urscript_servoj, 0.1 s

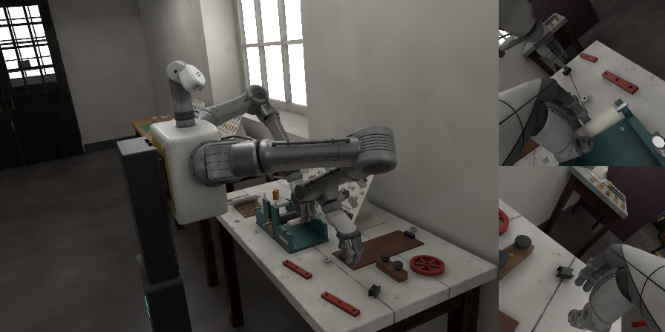R joints 83 55 -113 135 70 -95 -170, 453 -278 102, -2 0 -100, 2 -100 0, 38, tips 14 24 134, 25 78 136, 7 77 136, -11 78 132. L joints 94 44 -124 110 -56 6 135, 450 15 116, 1 0 -100, 1 100 0, 16, tips 16 -33 134, 26 -66 136, 6 -66 135, -11 -65 131. Torso joints 782. Base. Camera -208 -1206 794, 34 89 -31, 92 -39 -11
servoj([1.4485, 0.9618, -1.9762, 2.3632, 1.2253, -1.6550, -2.9656]) # right
rq_move(162) # right
set_thumb([0.014, 0.024, 0.134]) # right
set_index([0.025, 0.078, 0.136]) # right
set_middle([0.007, 0.077, 0.136]) # right
set_ring([-0.011, 0.078, 0.132]) # right
servoj([1.6479, 0.7620, -2.1625, 1.9131, -0.9837, 0.1118, 2.3506]) # left
rq_move(216) # left
set_thumb([0.016, -0.033, 0.134]) # left
set_index([0.026, -0.066, 0.136]) # left
set_middle([0.006, -0.066, 0.135]) # left
set_ring([-0.011, -0.065, 0.131]) # left
set_torso([0.782])
set_base([0.000, 0.000, 0.0000])

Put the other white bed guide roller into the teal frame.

set_thumb([0.014, 0.023, 0.134]) # right
set_middle([0.007, 0.078, 0.135]) # right
servoj([1.6246, 0.7384, -2.1823, 1.8911, -0.9956, 0.0791, 2.3416]) # left
rq_move(251) # left
set_thumb([0.018, -0.064, 0.121]) # left
set_index([0.023, -0.049, 0.129]) # left
set_middle([0.006, -0.058, 0.131]) # left
set_ring([-0.011, -0.060, 0.130]) # left
set_base([0.000, 0.000, 0.0002])
